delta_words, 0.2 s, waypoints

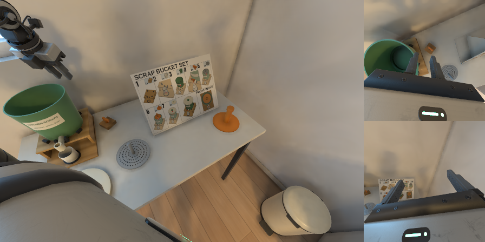R 315 -104 157, -17 7 98, 88 -43 18, 110. L -436 274 465, -4 95 32, 99 7 -8, 30. Base. Head 26 49. Camera 580, 0 75 66, 100 0 0

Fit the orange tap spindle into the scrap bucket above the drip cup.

R right 0 L right 0 tipaway 0 B500500449 E499500
